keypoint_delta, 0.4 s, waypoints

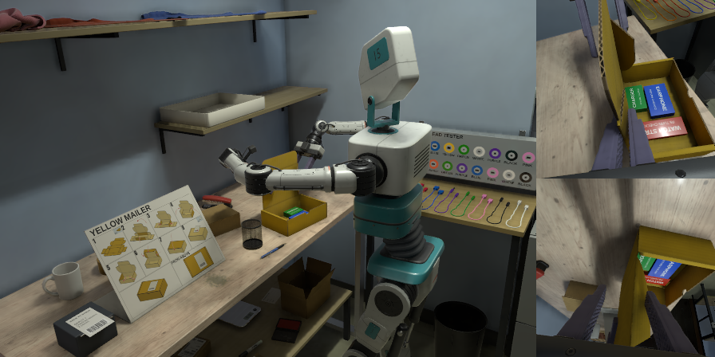R 80 704 1886, -48 71 -51, 73 0 -69, 61. L -35 703 1763, 53 70 47, 66 0 -75, 9. Base. Camera 850, -2 35 94, 100 5 0

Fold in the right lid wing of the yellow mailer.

R494500495530500468474500525 L502501500495502505500501498 B500500500
